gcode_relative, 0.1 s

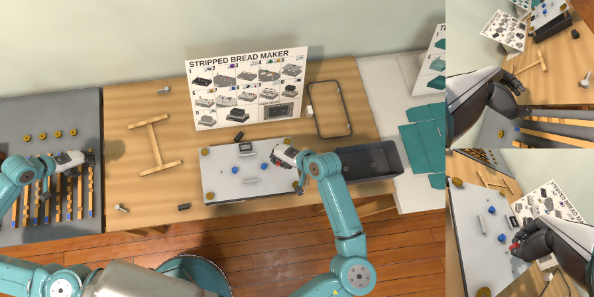R 602 -229 160, -1 0 -100, 53 85 0, 5, tips 15 37 124, 25 59 126, 6 54 125. L 419 402 143, 0 0 -100, -83 56 0, 35, tips 15 -22 124, 24 -72 125, 6 -72 125. Base. Camera 268 -124 1195, 31 8 -95, 26 -97 0

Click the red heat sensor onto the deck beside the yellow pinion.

T1 G91 G1 X8.6 Y-13.7 Z-6.9 A-0.1 B0.1 C-1.3 S0.0
T2 G91 G1 X0.0 Y0.0 Z0.0 A0.0 B0.0 C0.0 S34.8
